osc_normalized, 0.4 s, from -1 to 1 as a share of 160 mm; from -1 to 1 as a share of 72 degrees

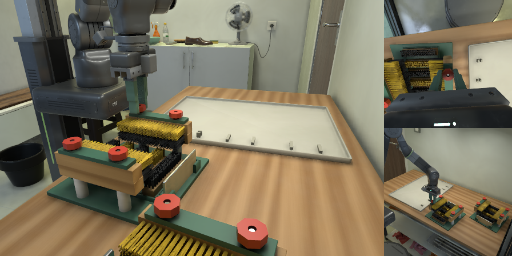R 394 -294 121, 0 0 -100, 3 100 0, 27. Base. Camera 693 -799 301, -30 88 -38, 95 32 -1

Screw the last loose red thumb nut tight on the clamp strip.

[-0.001, -0.004, -0.001, 0.004, -0.001, -0.169, 0.32, 0.000, 0.000, 0.000]
